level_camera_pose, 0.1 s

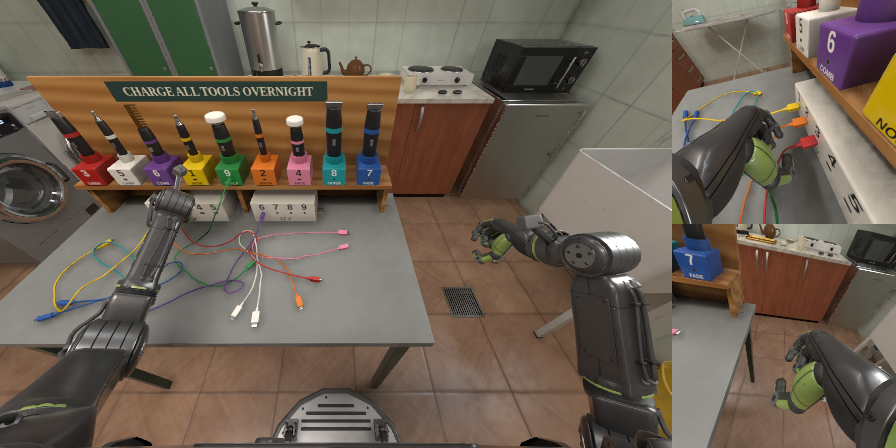R 338 442 345, -42 89 17, 28 -5 96, 17, tips 17 25 107, 17 69 107, 6 44 74, -10 40 66, -21 39 60. L -489 502 492, -6 88 48, 100 3 7, 15, tips 17 -26 107, 17 -68 108, 6 -43 74, -10 -40 66, -22 -40 58. Base. Head 0 46. Camera 556, 0 72 69, 100 0 0
R584611336458589517528495596017t500500500i500500500m500500500r500500500l500500500 L378626373494588548600503507015t500500500i500500500m500500500r500500500l500500500 B500500500 E500500

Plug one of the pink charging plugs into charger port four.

Rm500500499l500500499 L378621364494588547600503507016t499501499i500499500m500500501l500500502 E499500
